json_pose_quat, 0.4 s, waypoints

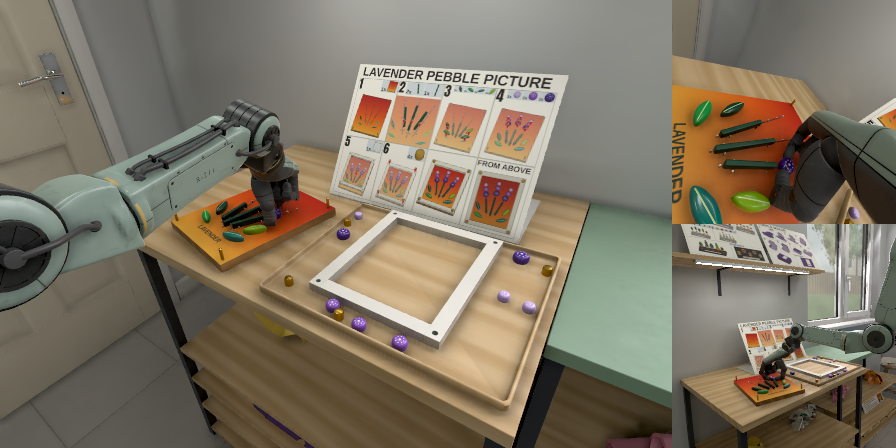R 623 17 17, 1 0 -100, 94 34 1, 9, tips 22 36 128, 24 74 130, 8 54 76, -13 52 68. Base. Camera 50 -395 416, 77 37 -52, 40 -91 -6
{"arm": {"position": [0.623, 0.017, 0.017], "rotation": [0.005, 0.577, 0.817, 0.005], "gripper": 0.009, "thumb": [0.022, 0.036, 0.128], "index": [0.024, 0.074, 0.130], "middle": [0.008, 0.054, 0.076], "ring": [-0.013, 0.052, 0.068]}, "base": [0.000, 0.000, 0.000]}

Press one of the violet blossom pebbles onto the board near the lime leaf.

{"arm": {"position": [0.623, 0.017, 0.025], "rotation": [0.002, 0.576, 0.817, 0.001], "gripper": 0.000, "thumb": [0.022, 0.045, 0.125], "index": [0.026, 0.064, 0.126], "ring": [-0.013, 0.052, 0.067]}}
